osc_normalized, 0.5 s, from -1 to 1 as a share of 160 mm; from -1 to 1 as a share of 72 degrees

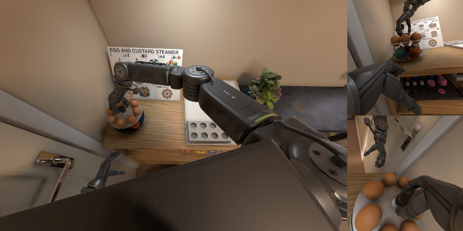R 498 152 137, 0 -2 -100, -34 94 -2, 35, tips 13 16 104, 20 63 106, 5 64 105, -8 34 51, -18 34 45. L 265 217 8, 27 -57 -78, -96 -9 -27, 81, tips 13 10 103, 18 -89 104, 3 -90 105, -11 -90 102, -24 -88 86. Base. Head -15 60. Camera 117 -16 629, 48 -13 -87, -26 -97 0

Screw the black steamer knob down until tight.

[0.001, 0.004, 0.001, -0.002, -0.003, -0.151, 0.36, -0.005, -0.007, 0.001, -0.003, -0.022, 0.000, 0.000, -0.042, 0.000, 0.000, -0.003, 0.013, 0.001, -0.003, 0.016, 0.000, 0.002, -0.001, 0.000, 0.000, 0.000, -1.00, 0.000, 0.000, 0.000, 0.000, 0.000, 0.000, 0.000, 0.000, 0.000, 0.000, 0.000, 0.000, 0.000, 0.000, 0.000, 0.000, 0.000, 0.000, 0.000, 0.000]
